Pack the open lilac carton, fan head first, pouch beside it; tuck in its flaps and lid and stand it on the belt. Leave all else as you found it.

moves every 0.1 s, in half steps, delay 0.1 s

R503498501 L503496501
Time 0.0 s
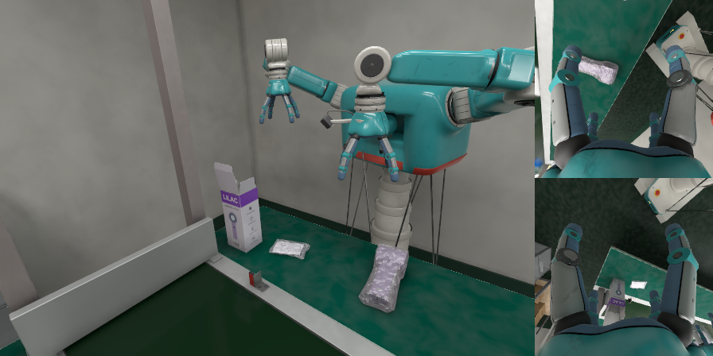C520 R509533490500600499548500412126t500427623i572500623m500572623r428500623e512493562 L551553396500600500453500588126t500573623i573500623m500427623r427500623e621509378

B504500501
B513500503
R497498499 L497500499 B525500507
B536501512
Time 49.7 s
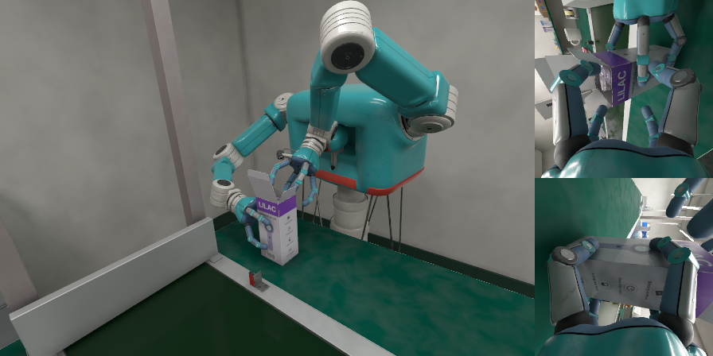C520 R497590401571520433462431439091t500449623i551500623m500553623r447500623e456573509 L508570409447560440473555579089t500552623i550500623m500450623r448500624e537486390

Ri485496499r517496499 L501484502
Ri485496499r517496499 L502480499
Ri485496499r517496499 L502476499501500497500
Ri485496499r517496499 L501472502506500493500
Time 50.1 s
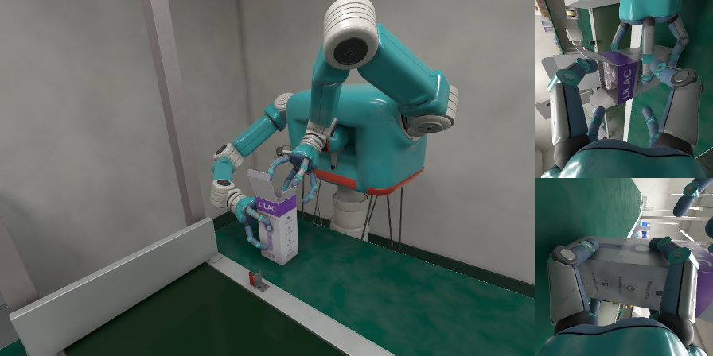C520 R497590401571520433462431439091t500449623i551500623m500553623r447500623e456573509 L508566409448560440473555579092t500552623i552500623m500447623r448500624e540483389

Ri485496499r517496499 L500466500513500489500
Ri485496499m499485499r517496499 L503466497518500485500
Ri485496499m499485499r517496499 L509468490522500479500
Ri485496499m499485499r517496499 L509476490519500482500e551484458
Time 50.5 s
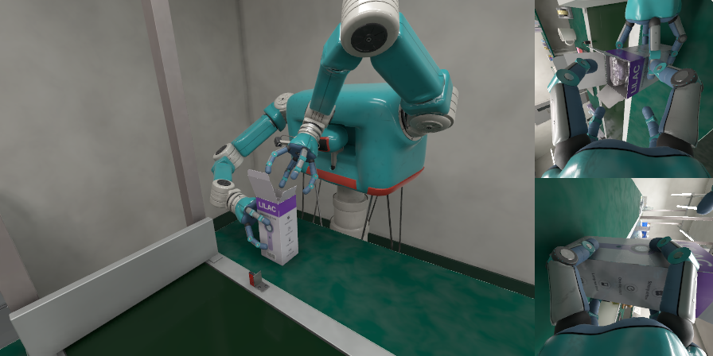C520 R497590401571520433462431439090t500449623i551500623m500553623r447500623e456573509 L508560409454571447478549584092t500552623i553500623m500447623r448500624e550479379

Ri485496499m499485500r517496499 Le525492482
Rt500510500i485496499m499485500r517496499 L503494501
Ri485496499m499485500r517496499
Ri485496500m499485500r517496500
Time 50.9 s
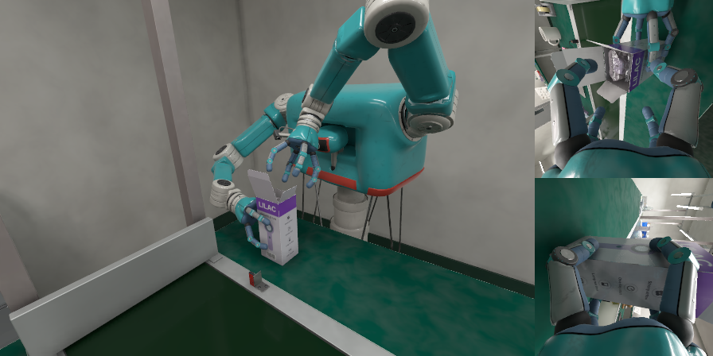C520 R497590401571520433462431439091t500449623i551500623m500553623r447500623e456573509 L509558408458577451481545587092t500552623i553500623m500447623r448500624e553478377

Rt500511500i485496500m499485500r517496500 L504494492503502497500t500490500i492500500m500509500r507500500
Ri485496499m499485499r517496499 L505488475509502490500t500486500i489500500m500512500r511500500
R502498499i485496499m499485500r517496499 L509482456518504485500i489500500m500512500r511500500
Ri485496499m499485500r517496499 L513476444525506480500t500491500i488500500m500512500r511500500
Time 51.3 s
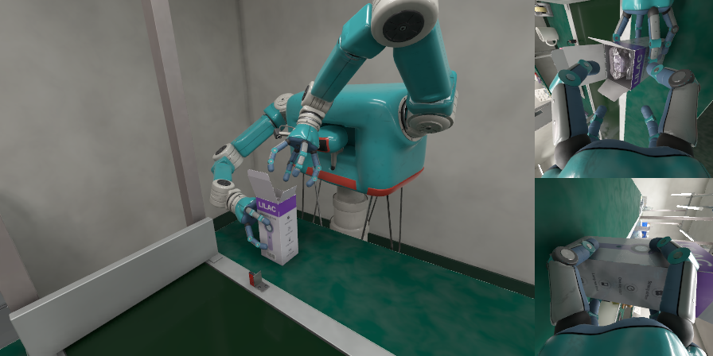C520 R497590401571520433462431439090t500449623i551500624m500553623r447500624e456573509 L510557404462581455484542589073t500542623i545500623m500456623r455500624e561478369

Ri485496499m499485499r517496499 L514474435527506475500t500489500i488500500m500512500r512500500
Ri485496499m499485499r517496499 L516474432527506475500t500498500i494500500m500505500r506500500
Ri485496499m499485499r517496499 L512486434527506475500t500489497i485500496m500515496r515500496
Rt500510500i485496499m499485500r517496499 L505502432527504475500t500497500i496500500m500503500r504500500e544530464
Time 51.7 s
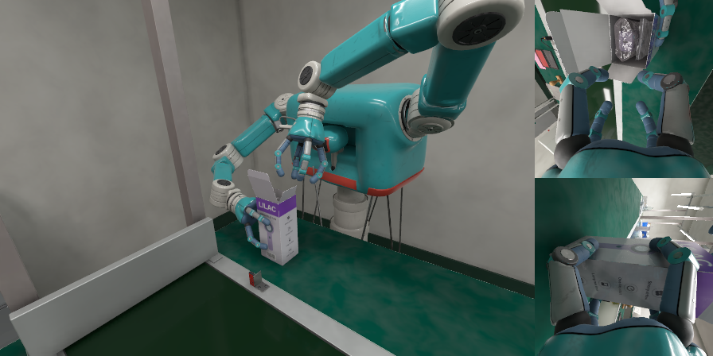C520 R497590401571521433462431439090t500449623i551500623m500553623r447500623e456573509 L513552391475593474494525597054t500534623i534500623m500466623r465500624e579484356

Rt500511500i485496499m499485500r517496499 L499520434526502473500t500491498i488500497m500512497r513500497
Ri485496499m499485499r517496499 L495534440525502476500t500482493i475500489m500525489r526500489
R502498499500500500500i485496499m499485499r517496499 L494544455522500479500t500502501i502500501m500498501r498500501
Ri485496499m499485499r517496499 L489546476515500484500
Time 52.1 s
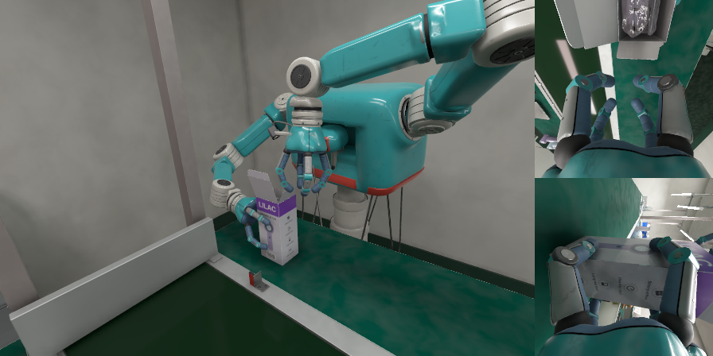C520 R497590401571521433462431439090t500449624i551500623m500553623r447500623e456572509 L513558378493600494498506600020t500518619i515500618m500485617r485500618e581492350

R501498502i485496499m499486500r517496499 L485532499509500490500t500511504
Ri485495499m499486500r517496499 L481506513
Ri485495499m499486500r517496499 L478486521500500500500
Ri485495499m499485500r517496499 L476480526
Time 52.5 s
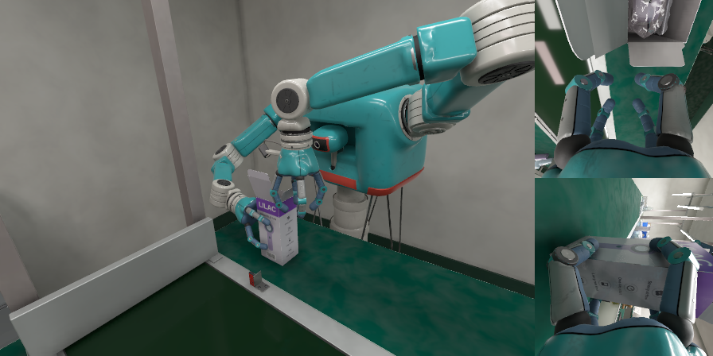C520 R497590401571521433462431439091t500449624i551500623m500553623r447500623e456572509 L510563378500600500498500600045t500529623i529500623m500471623r471500623e575494351

Ri485495499m499485500r517496499 L471486532
Ri485495499m499485500r517496499 L466496534e459494522
Ri485495499m499485500r517496499 L464502535e457496522
Ri485495499m499485500r517496499 L468500533
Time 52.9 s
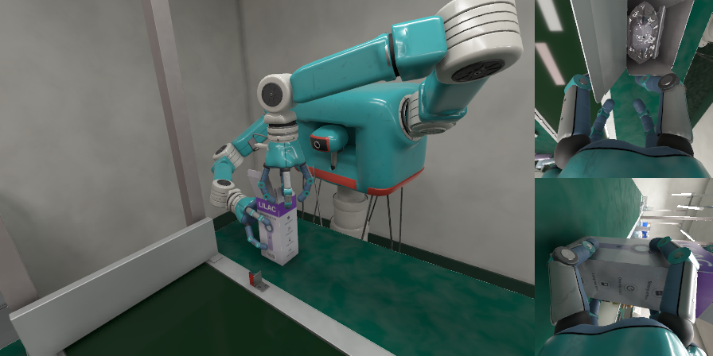C520 R497590401571521433462431439091t500449624i551500623m500553623r447500623e456573509 L503562384500600500498500600045t500529623i529500623m500471623r470500623e566493355

Ri485495499m499485500r517496499 L472488529
Ri485495499m499485500r517495499 L477472524
Ri485495499m499485500r517495499 L473460525
Ri485495499m499485500r517495499 L468458529
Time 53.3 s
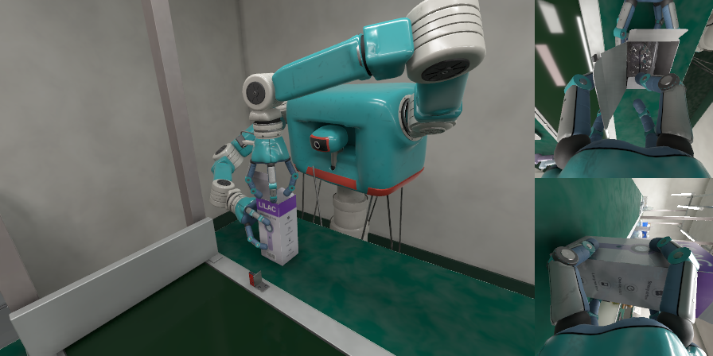C520 R497590401571521433462431439091t500449624i551500623m500553623r447500623e456573509 L496559390500600500498500600045t500529623i529500623m500471623r470500623e560492359

Ri485495499m499486500r517495499 L473468525
Ri485495499m499486500r517495499 L488482515
Ri485495499m499485500r517495499 L500494504
Ri485495499m499485500r517495499
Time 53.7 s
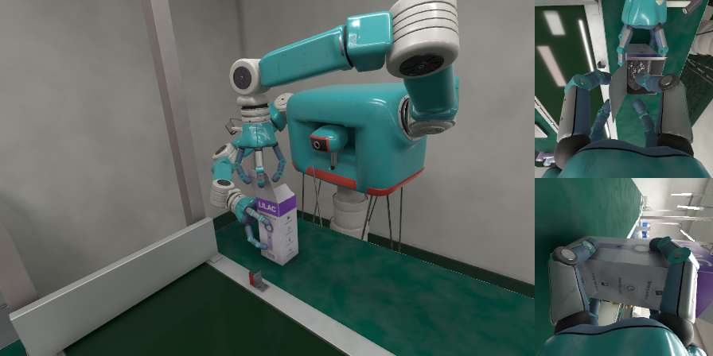C520 R497590401571521433462431439091t500449624i551500623m500553623r447500623e456573509 L492553394500600500498500600045t500529623i529500623m500471623r470500623e557491362

Ri485495499m499486500r517495499
Ri485495499m499486499r517495499
Ri485495499m499486499r517495499 L498498505
Ri485495499m499486500r517495499 L471496530
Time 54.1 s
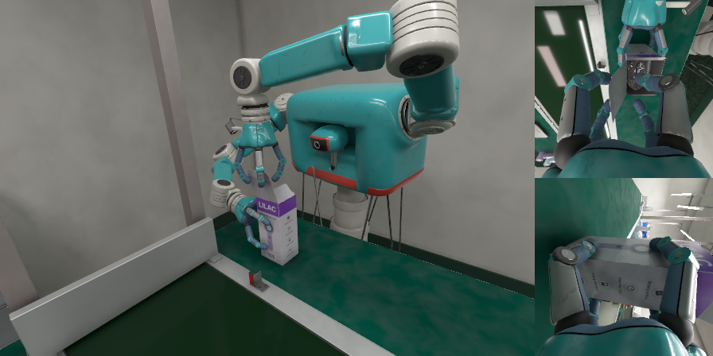C520 R497590401571521433462431439090t500449624i551500623m500553623r447500623e456573509 L492554394500600500498500600045t500529623i529500623m500471623r470500623e557491363

Ri485495499m499486500r517495499 L444494555
Ri485495499m499486500r517495499 L431498568e430504564
Ri485495499m499486500r517495499 L434506565
Ri485495499m499486500r517495499 L450522550
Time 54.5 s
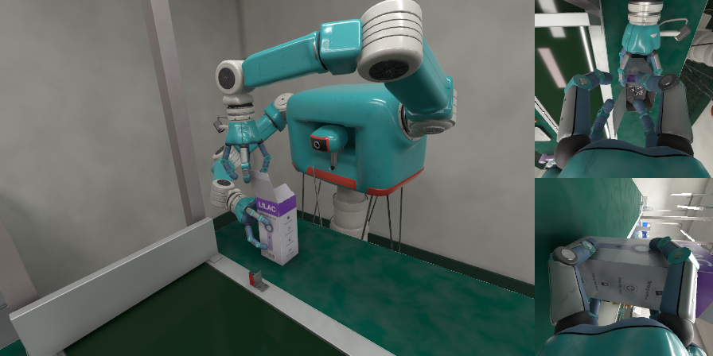C520 R497590401571521433462431439091t500449624i551500623m500553623r447500623e456572509 L480554406500600500498500600045t500529623i529500623m500471623r470500623e543492375

Ri486495499m499486500r517495499 L470538535
Ri486495499m499486500r517495499 L487546518
Rt500510499i485495499m499486500r517495499 L500542504
Rt500511499i485495499m499486500r517495499 L514520491
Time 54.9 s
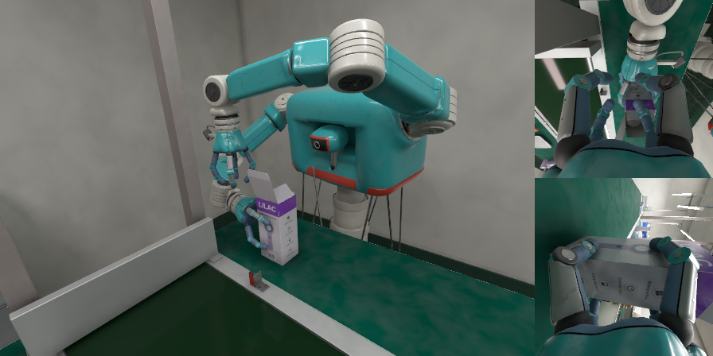C520 R497590401571521433462431439091t500449624i551500623m500553623r447500623e456572509 L474562412500600500498500600045t500529623i529500623m500471623r470500623e538497378

Ri485495499m498486500r517495499 L522494483
Ri485495500m498486500r517495499 L528482477
Rt500510500i486495500m498486500r517495499 L531482474
Ri486495499m498486500r517495499 L533490469
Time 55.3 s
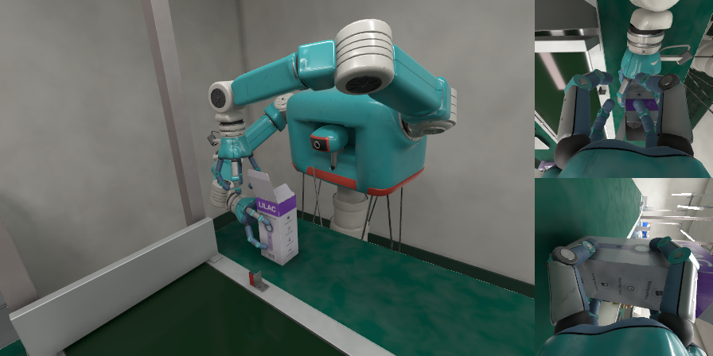C520 R497590401571521433462431439090t500449623i551500623m500553623r447500623e456573509 L479562408500600500498500600045t500529623i529500623m500471623r470500623e543496373

Ri485495499m498486500r517495499 L535500468
Rt500511499i485495499m498486500r517495499 L535502468
Ri485495499m498486500r517495499 L532496471
Rt500511500i485495500m498486500r517495499 L527482480e527484486
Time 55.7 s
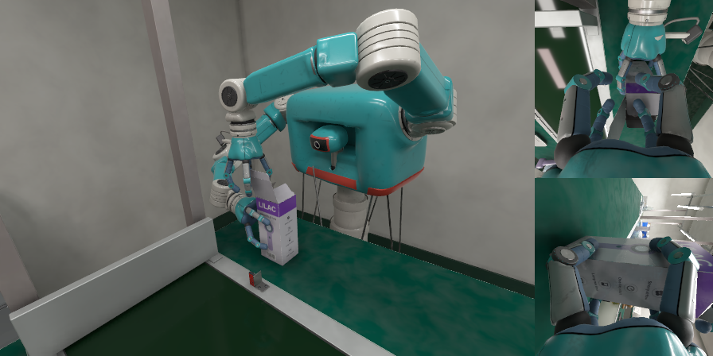C520 R497590401571521433462431439090t500449623i551500623m500553623r447500623e456573509 L486562401499600500498500600045t500529623i529500623m500471623r470500623e550495366

Ri486495499m498486500r517495499 L522468485
Rt500510500i486495499m498486500r517495499 L528466483
Rt500511500i485495499m498486500r517495499 L533478479
Ri485495500m498486500r517495499 L526500484
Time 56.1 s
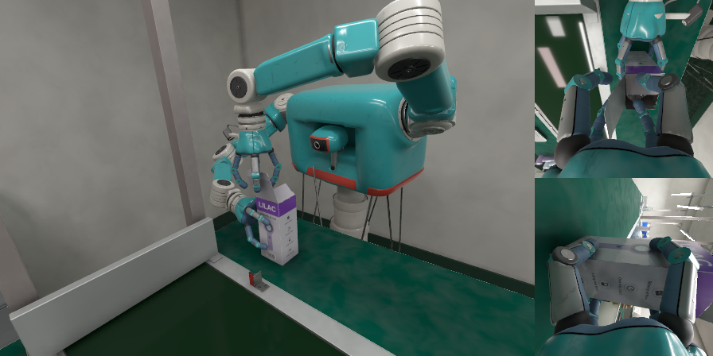C520 R497590401571521433462431439091t500449623i551500623m500553623r447500623e456573509 L491557397499600500498500600045t500529623i529500623m500471623r470500623e556491363

Ri486495500m498486500r517495499 L518520496
Ri486495499m498486500r517495499 L511530502
Rt500510499i485495499m498486500r517495499 L506528504
Ri485495499m498486500r517495499 L504524505
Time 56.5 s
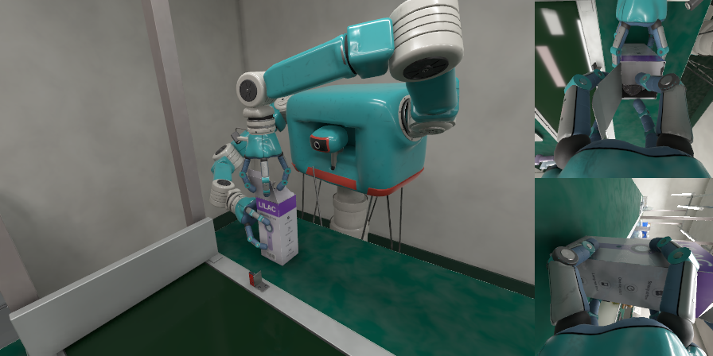C520 R497590401571521433462431439091t500449624i551500623m500553623r447500623e456573509 L495561395500600500498500600045t500529623i529500623m500471623r470500623e557493361

Ri486495499m498486500r517495499 L503518503
Rt500511500i486495500m498486500r517495499
Ri486495499m498486500r517495499 L501500502
Ri486495500m498486500r517495499 L501500502
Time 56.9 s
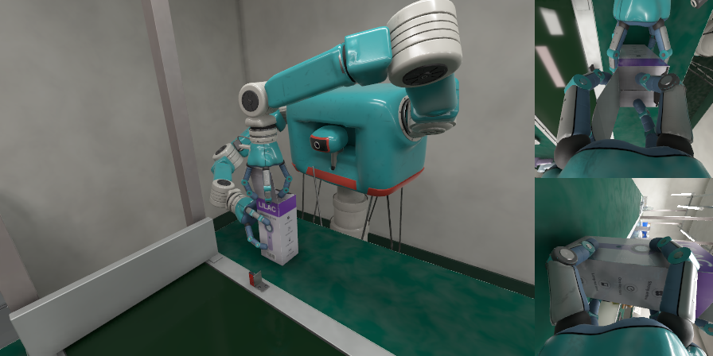C520 R497590401571521433462431439091t500449623i551500623m500553623r447500623e456573509 L495564396500600500498500600045t500529623i529500623m500471623r470500623e557494361

Ri486495500m498486500r517495499
Ri486495500m498486500r517495499 L501498502498500501500
Ri485495499m498486500r517495499 L503494503489500510500
Rt500510500i485495499m498486500r517495499 L507490506477500524500
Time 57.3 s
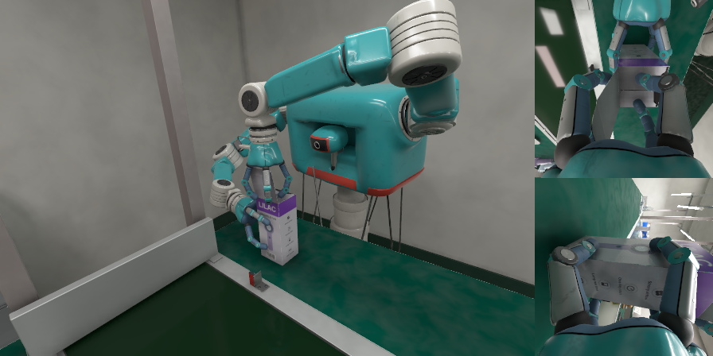C520 R497590401571521433462431439091t500449623i551500623m500553623r447500623e456573509 L495564396499600499498501600045t500529623i529500623m500471623r470500623e557493361

Ri485495499m498486500r517495499 L510488509472498527500
Rt500511499i486495499m498486500r517495499 L513490512470498528500e508458523
Rt500512499i486495499m498486500r517495499 L514492514472500527500e503460526
Rt500511500i486495500m498486500r517495499 L515490518472502527500
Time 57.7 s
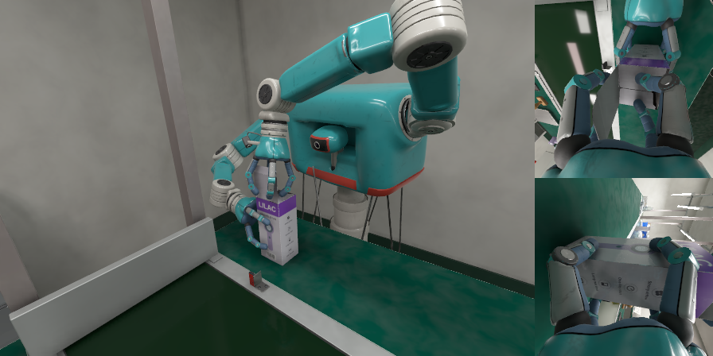C520 R497590401571521433462431439090t500449623i551500623m500553623r447500623e456573509 L496563397479595478495521598045t500529623i529500623m500471623r470500623e559485365

Rt500510500i486495499m498486500r517495499 L517492517470500528500
Ri486495500m498486500r517495499 L517494517473498525500
Rt500511500i486495500m498486500r517495499 L518492521484500514500
Ri486495500m498486500r517495499 L521490522498500501500
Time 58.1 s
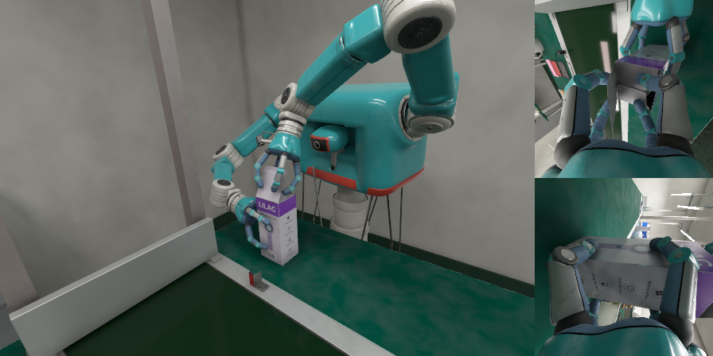C520 R497590401571521433462431439091t500449623i551500623m500553623r447500623e456573509 L499561401462584460490539592045t500529623i529500623m500471623r470500623e557479372

Ri486495499m498486500r517495499 L520490520513500489500
Ri486495499m498486500r517495499 L520488518522500479500
Ri486495499m498486500r517495499 L516492515527500475500
Ri486495499m498486500r517495499 L512498515529500474500
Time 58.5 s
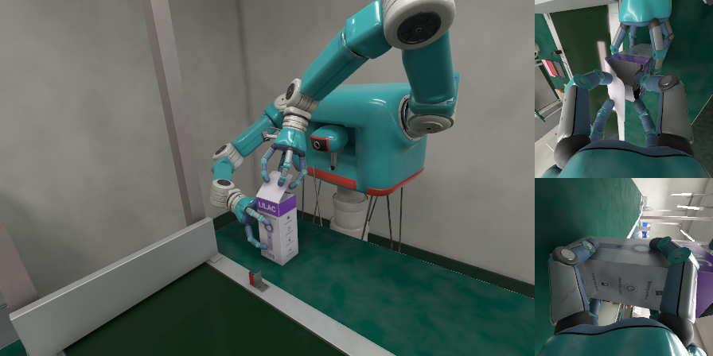C520 R497590401571521433462431439091t500449624i551500623m500553623r447500623e456573509 L504560405471591470493530595045t500529623i529500623m500471623r470500623e560480369

Ri486495499m498486500r517495499 L508502510528500473500
Ri486495500m498486500r517495499 L507502506528500473500
Ri486495500m498486500r517495499 L503500501527500475500e501524480
Ri486495500m498486500r517495499 L499500496526500478500
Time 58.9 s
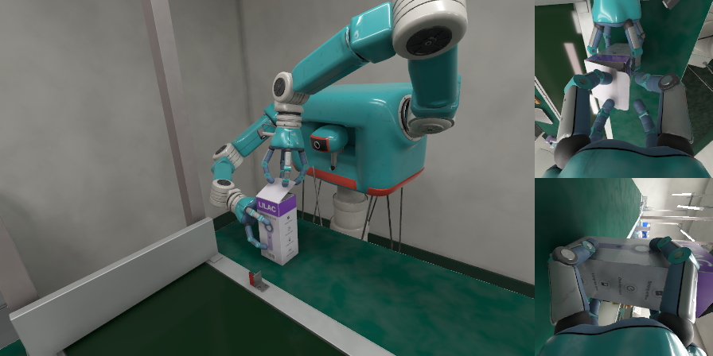C520 R497590401571521433462431439091t500449624i551500623m500553623r447500623e456573509 L506561407490599490497510599045t500529623i529500623m500471623r470500623e560485364

Rt500510500i486495500m498486500r517495499 L496498495516500486500
Ri486495499m498486500r517495499 L493498494508500493500
Ri486495499m498487500r517495499 L493498494499500498500
Rt500511499i486495499m498487500r517495499 L495498493495500504500
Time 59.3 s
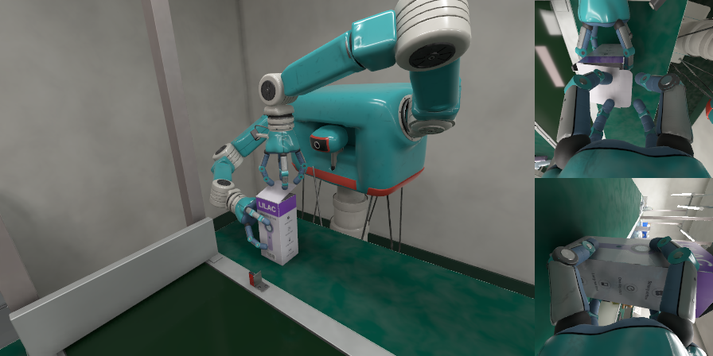C520 R497590401571521433462431439091t500449624i551500623m500553623r447500623e456573509 L505561406500600500498500600045t500529623i529500623m500471623r470500623e560488362

Ri486495499m498487500r517495499 L496498495489500510500
Ri486495500m498487500r517495499 L496496495484500514500
Rt500510500i486495500m498486500r517495499 L496496495484500514500
Ri486495500m498486500r517495499 L496498495486500514500
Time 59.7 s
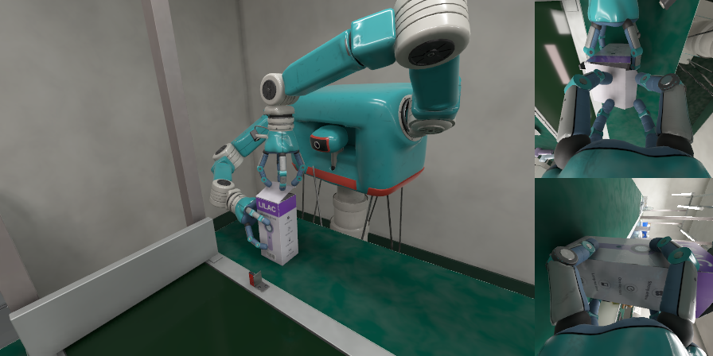C520 R497590401571521433462431439090t500449623i551500623m500553623r447500623e456573509 L503561405492599491497508600046t500530623i529500623m500471623r470500623e560486363

Ri486495499m498487500r517495499 L496498495489500510500r501500500
Rt500511500i486495500m498487500r517495499 L496496495494500507500
Ri486495499m498487500r517495499 L496498495
Ri486495499m498487500r517495499 L497500497501500497500
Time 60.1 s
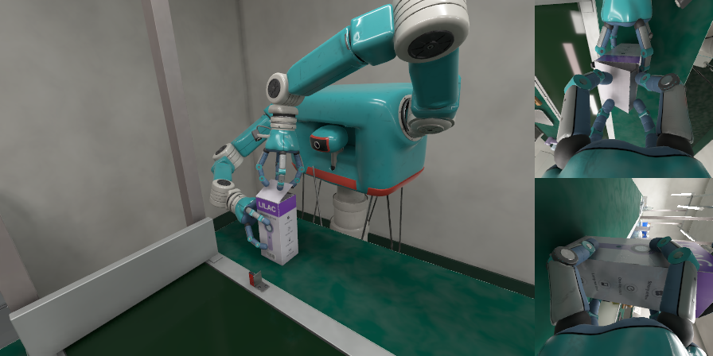C520 R497590401571521433462431439091t500449623i551500623m500553623r447500623e456573509 L502561403486598485497514599046t500530623i529500623m500471623r470500623e560485364

Ri486495499m498487500r517495499 L497504499503500497500
Ri486495499m498487500r516495499 L499508498505500496500
Ri486495500m498486500r517495499 L501508497505500496500
Ri486495500m498486500r517495499 L500508500506500493500
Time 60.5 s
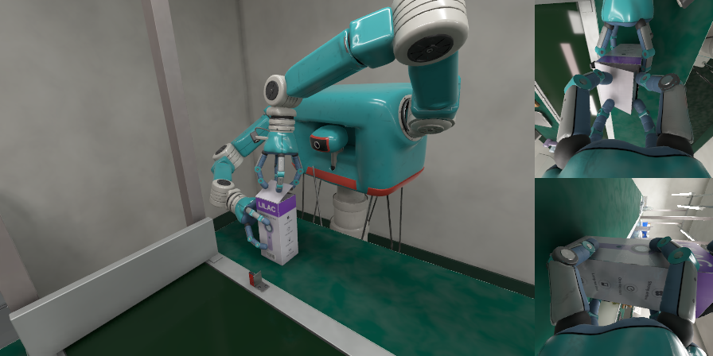C520 R497590401571521433462431439091t500449624i551500623m500553623r447500623e456573509 L502562403488599488497512599046t500530623i529500623m500471623r470500623e560487363

Rt500510500i486495500m498486500r517495499 L501506504513500489500
Ri486495499m498486500r517495499 L503506503518500485500r501500499
Rt500511499i486495499m498486500r516495499 L503502503511500490500
Ri486495499m498487500r517495499
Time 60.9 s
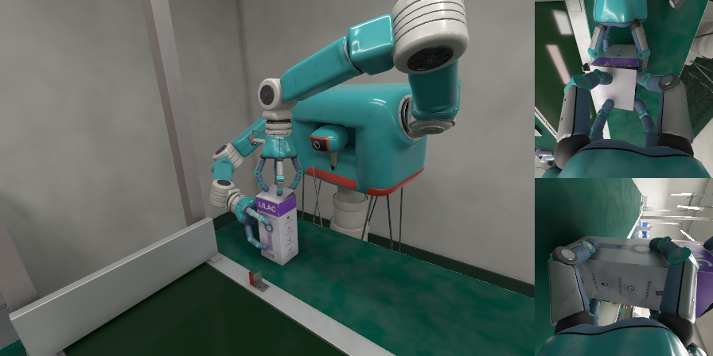C520 R497590401571521433462431439091t500449624i551500623m500553623r447500623e456573509 L502564403496600497497503600047t500530623i529500623m500470623r470500623e559490361

Ri486495500m498487500r517495499
Rt500510500i486495500m498486500r516495499
Ri486495499m498486500r516495499 L502496499
Ri486495499m498487500r517495499 L502484499e504488505
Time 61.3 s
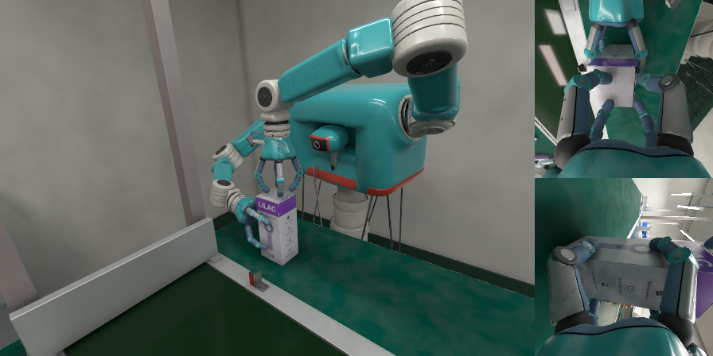C520 R497590401571521433462431439091t500449623i551500623m500553623r447500623e456573509 L502564403497600497498503600046t500530623i530500623m500470623r471500623e559490362

Rt500511500i486495500m498487500r518495499 L503472501
Ri486495500m498487500r517495499e511514500 L501476502500500500500
R502498499i486495500m498487500r516495500e522530501
Ri486495500m498487500r516495500e528540500
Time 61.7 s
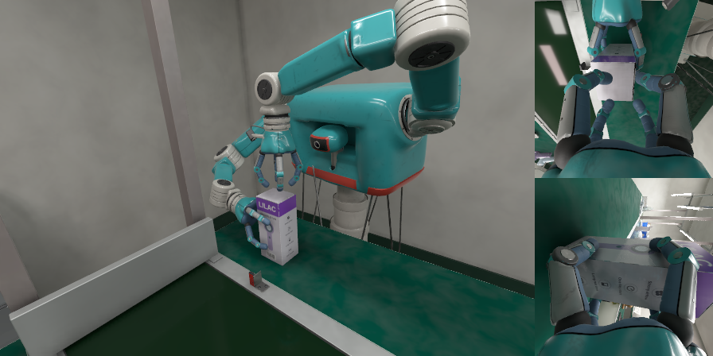C520 R497590401571521433462431439091t500449623i551500623m500553623r447500623e458575510 L502560403497600497497503600046t500530623i530500623m500470623r471500623e560488362

Rt500510500i486495499m498487500r518495499e532542499
R502496499i486495500m498487500r518495499e535540498 L503494501
R502490499t500511499i486495499m498487500r518495499e523524498 L509472497
R502480499i486495499m498487500r518495499e504504499 L520444490
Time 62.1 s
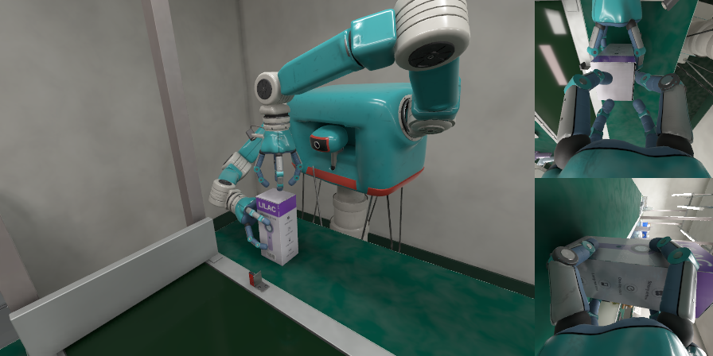C520 R497590401571521433462431438091t500449624i551500624m500553623r447500623e464583509 L503558403497600497497503600046t500530623i530500623m500470623r471500623e561487362

R499462498500506500500i487495499m498487500r518495499 L539432479
R493450494500516500500i487495500m497487500r518495499 L560436467
R488448485500528500500i487495500m497487500r517495499 L578444456
R483450478500540500500i487495500m497487500r517495499 L584450452
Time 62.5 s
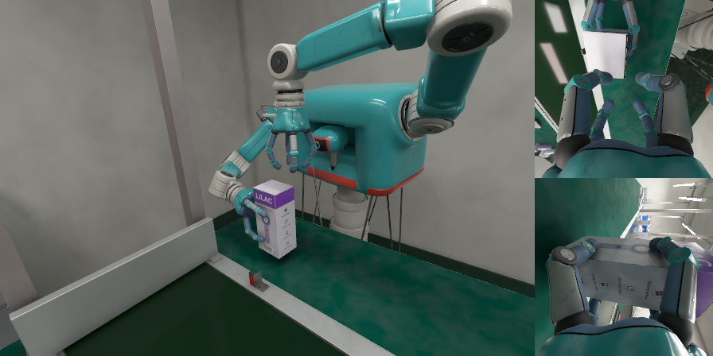C520 R495581399563521425455431443091t500449623i551500623m500553623r447500623e461580511 L514545396497600497497503600046t500530623i530500623m500470623r471500623e576483357

R478460474498542501500i487495499m497487500r518495499 L577458454e592496479
R474470471498540501500i487495499m497487500r518495499 L567464462e580498485
R471480468500538500500i487495499m497487500r518495499 L555468469e567502490
R471486462500538500500i487495500m497487500r517495499 L540476477
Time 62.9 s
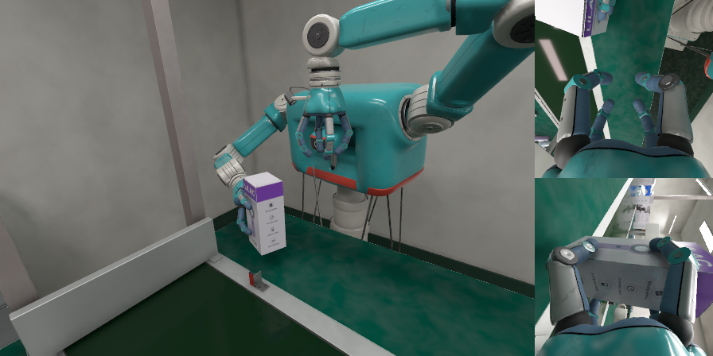C520 R489575392537521410441431459091t500449623i551500623m500553623r447500623e456573511 L529538387497600497498503600046t500530623i530500623m500470623r471500623e594483354

R467490457499542498500i487495500m497487500r517495499 L530482484
R458494449500546500500i487495500m497487500r517495499 L518488491
R451496443498548501500i487494500m497487500r518495499
R445498439500546500500i487494500m497487500r518495499e577532437
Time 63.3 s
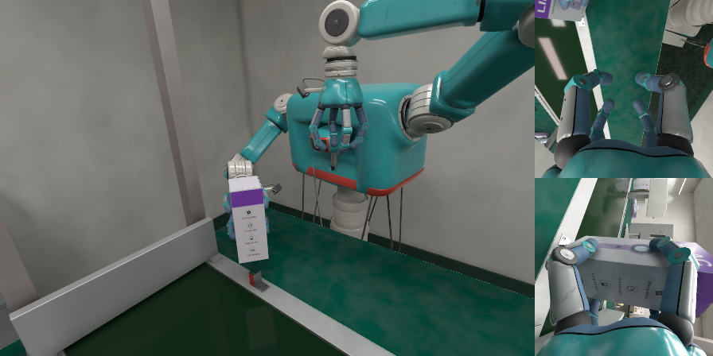C520 R480574381507520402431431481091t500449623i551500623m500553623r447500623e470585502 L533535385497600497497503600046t500530623i530500623m500470623r471500623e599484353

R442502434500544500500i487494500m497487500r517495499e571512431
R440504430500542500500i487494499m497487500r517495499
R443508432500538500500i487494499m497487500r517495499
R451518443501530502500i487494499m497487500r517495499
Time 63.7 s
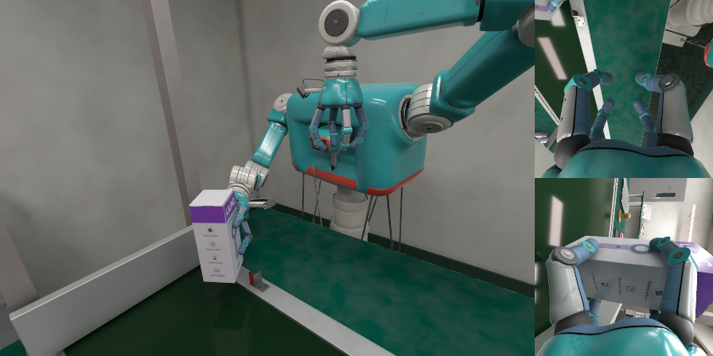C520 R466575366478520405427431502091t500449623i551500623m500553623r447500623e484585487 L533535385497600497497503600046t500530623i530500623m500470623r471500623e599483353

R463530458501522502500i487494500m497487500r517495499e536480455
R477538472500514500500i487494500m497487500r518495499e517484472
R491530486i487494500m497487500r518495499e506492487
Rt500511500i487494500m497487500r518495499e501498497
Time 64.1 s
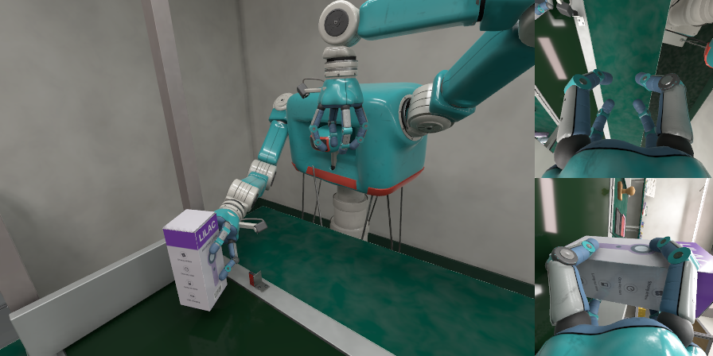C520 R460583360467521408428431510091t500449623i551500623m500553623r447500623e489582480 L533536385497600497497503600046t500530623i530500623m500470623r471500623e599483353

Ri487494500m497487500r518495499
Ri487494500m497487500r518495499
Ri487494500m497487500r518495499
R501498502i487494500m497487500r518495499
R501504504501502502500i487494500m497487500r518495499
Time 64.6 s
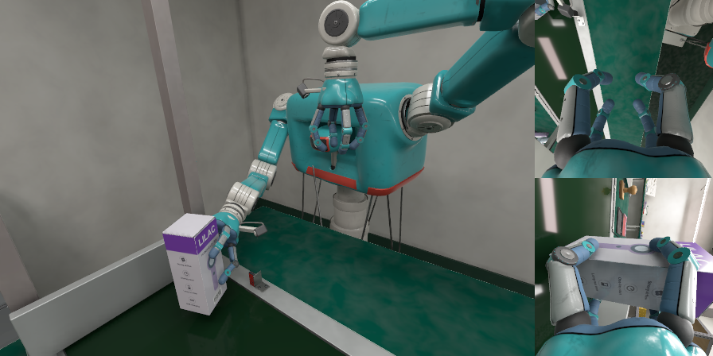C520 R461583360467521408428431510091t500449623i551500624m500553623r447500623e489582480 L533535385497600497497503600046t500530623i530500623m500470623r471500623e599483353

R502514506i487494500m497487500r518495499e496504506
R502522506i487494500m497487500r518495499e488504509
R500524504i487494500m497487500r518495499e494506507
R501522504i487494499m497487500r518494499e503506503
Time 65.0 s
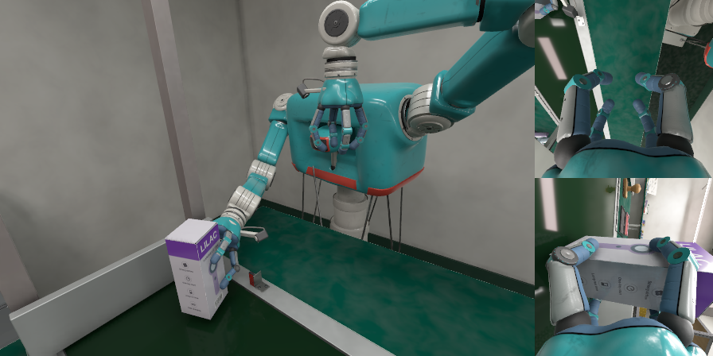C520 R460588361466521408429430510091t500449623i551500624m500553623r447500623e488583482 L532536385497600497497503600046t500530623i530500623m500470623r471500623e599484353

R503518503500498500500i487494499m497487500r518494499e507504502
R503512501i487494499m497487500r518494499e506504500
R501508502i487494500m497487500r518494499
R501504502i487494500m497487500r518494499
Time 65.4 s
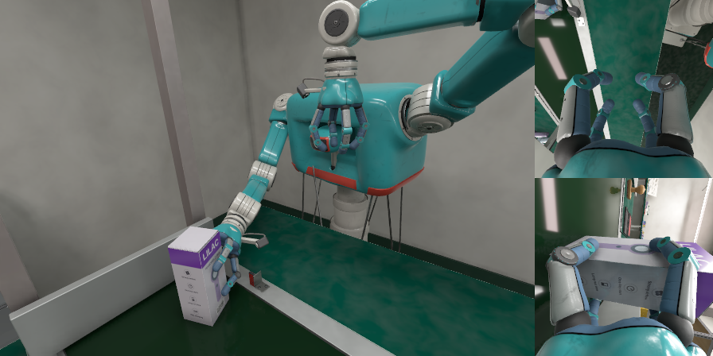C520 R461591361467521408429431510091t500449623i551500623m500553623r447500623e489584482 L533535385497600497497503600046t500530623i530500623m500470623r471500623e599484353

Rt500510500i487494500m497487500r516494499
Ri487494499m497487500r516494499
Ri487494499m497487500r516495499
Rt500508500i489497500m497489500r514497500
R501502502t500503500i496498500m499495500r506498500
R501498502t500499500i501500500m500501500r499500500
Rt500498500i502500500m500502500r498500500
Rt500497500i503500500m500503500r497500500
R501494508t500496500i504500500m500504500r497500500
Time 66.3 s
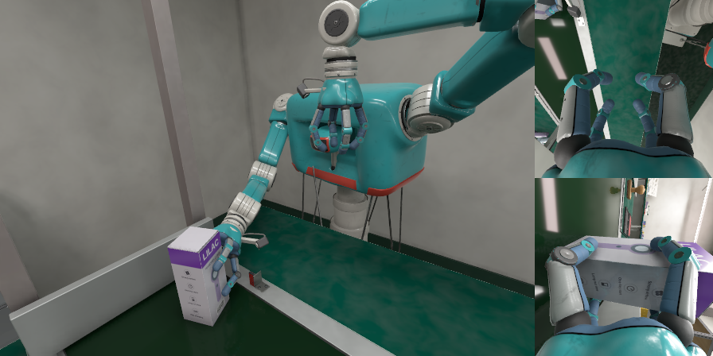C520 R461591361467521408429431510095t500447623i553500623m500555623r445500623e489584482 L533535385497600497497503600046t500530623i530500623m500470623r471500623e599484353

R506486515t500489500i511500500m500511500r490500500
R510474528t500485500i514500500m500515500r486500500
R517460541t500487499m500509500r490500500
R519452553t500495500
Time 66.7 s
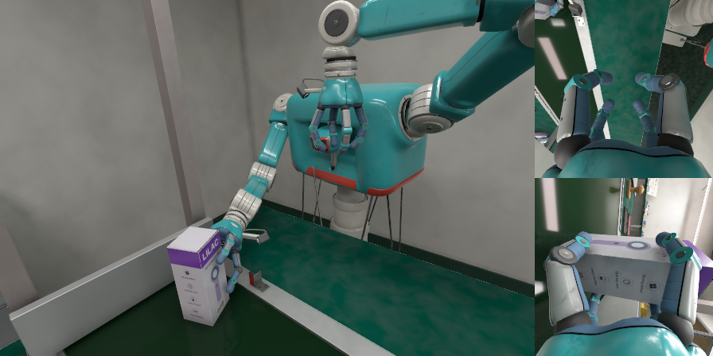C520 R462588365467521408429431510122t500434624i565500624m500568624r433500623e488588487 L533535385497600497497503600046t500530623i530500623m500470623r471500623e599484353

R523446557
R531450561t500501500
R541456564e499524539
R550464565e508526538
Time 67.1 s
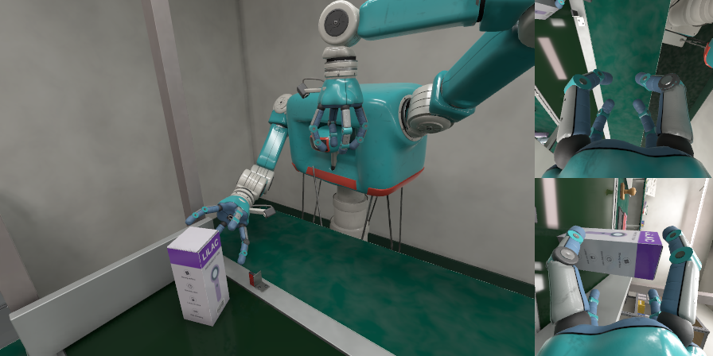C520 R468578378467521408429430510124t500431623i569500623m500569624r431500623e486593496 L533535385497600497497503600046t500530623i530500623m500470623r471500623e599483353

R554470565e518528536
R549474557e519524529 L503498501
R537480542
R519488523
